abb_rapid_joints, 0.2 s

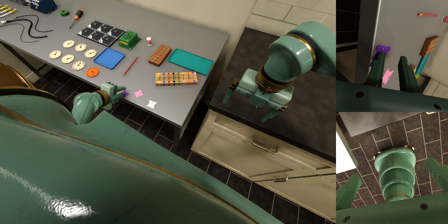R joints 101 19 -107 104 -112 88 -123, 405 -48 219, 0 0 -100, 0 -100 0, 110. L joints -24 7 33 109 63 -49 64, 335 453 25, 80 6 -60, 59 5 80, 23. Torso joints 438. Camera 91 34 606, 40 25 -88, 53 -85 0
T_ROB_R: MoveAbsJ [101.4,19.4,-107.1,104.0,-111.7,88.5,-123.1], vmax, fine, tool0;
T_ROB_R: g_MoveTo 110.0;
T_ROB_L: MoveAbsJ [-24.0,6.8,33.5,108.6,62.8,-48.8,64.4], vmax, fine, tool0;
T_ROB_L: g_MoveTo 23.0;
Set_torso [437.7];

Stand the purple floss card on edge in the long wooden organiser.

T_ROB_L: MoveAbsJ [-23.3,7.1,33.7,109.7,61.7,-51.0,67.1], vmax, fine, tool0;
T_ROB_L: g_MoveTo 24.1;
